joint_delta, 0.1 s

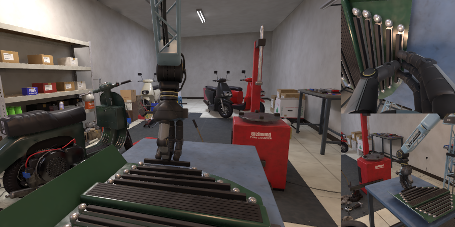R joints -16 92 -41 95 102 56 11, 625 -115 890, 2 26 -97, -13 -96 -26, 4, tips 0 -8 173, 30 5 175, 0 19 178, -30 5 175. Torso joints 918. Camera 524 501 1142, 14 -97 -18, -99 -13 -2

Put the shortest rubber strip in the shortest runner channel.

R504504505494501495499496t500513493i500490495m500500500r500489495
